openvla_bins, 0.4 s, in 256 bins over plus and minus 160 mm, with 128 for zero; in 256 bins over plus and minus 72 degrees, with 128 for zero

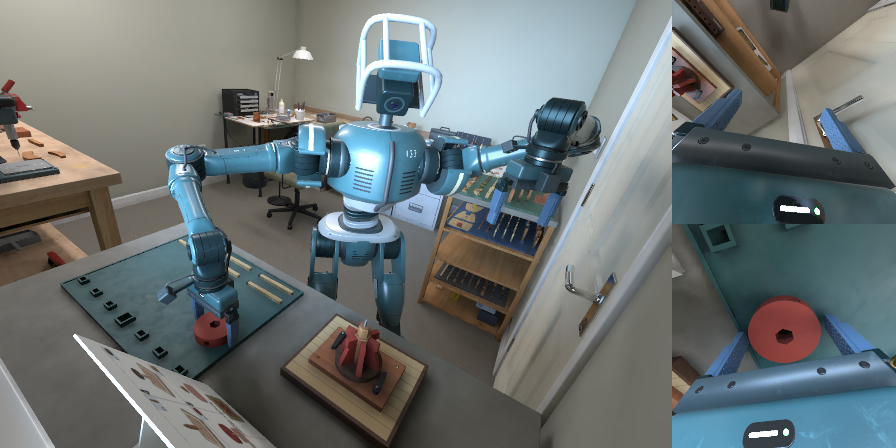R -269 229 697, -11 88 46, -82 -34 46, 106. L 389 -11 665, -10 88 46, 99 4 15, 110. Base. Camera 575, 10 -88 -46

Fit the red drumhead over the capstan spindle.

128 128 128 128 128 128 142 128 128 128 128 128 128 255 128 128 128
